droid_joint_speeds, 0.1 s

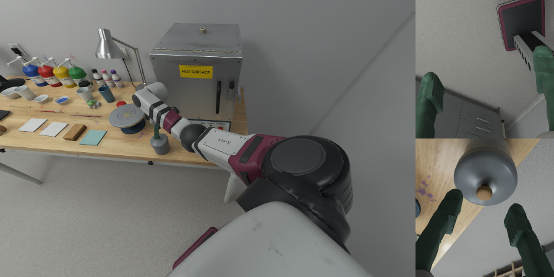R joints 58 5 50 22 -95 -45, 609 -151 148, 12 22 -97, -87 50 0, 49. L joints 13 134 119 -45 82 -156, 270 287 436, 0 0 -100, 0 -100 0, 100. Torso joints 878. Camera 108 -49 661, 48 -40 -78, -64 -77 0

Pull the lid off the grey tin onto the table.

[0.16, -0.06, -0.74, -0.01, 0.57, -0.15, 0.54, 0.01, 0.04, 0.02, 0.03, -0.02, 0.00, 0.00, 0.000]
